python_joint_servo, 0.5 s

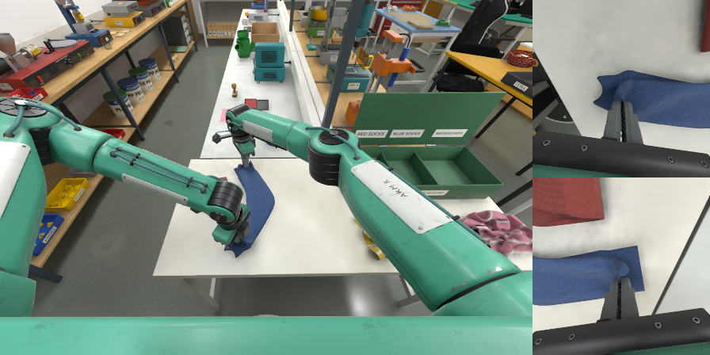R joints 80 -13 -100 30 -87 80 -74, 723 84 46, -5 -2 -100, 89 45 -5, 3. L joints 93 29 -120 126 71 -65 -15, 405 89 47, 5 -2 -100, 89 -45 6, 3. Torso joints 696. Base. Head 0 49. Camera 135 2 634, 66 0 -75, 0 -100 0
right.servo_j([1.399, -0.221, -1.752, 0.516, -1.517, 1.402, -1.293])
right.gripper.move(0.003)
left.servo_j([1.622, 0.499, -2.094, 2.199, 1.234, -1.133, -0.261])
left.gripper.move(0.003)
torso.move(0.696)
base.move(0.000, 0.000, 0.000)
head.move(-0.001, 0.849)

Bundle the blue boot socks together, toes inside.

right.servo_j([1.353, -0.294, -1.759, 0.371, -1.523, 1.379, -1.359])
right.gripper.move(0.000)
left.servo_j([1.581, 0.507, -2.121, 2.179, 1.178, -1.112, -0.263])
left.gripper.move(0.006)
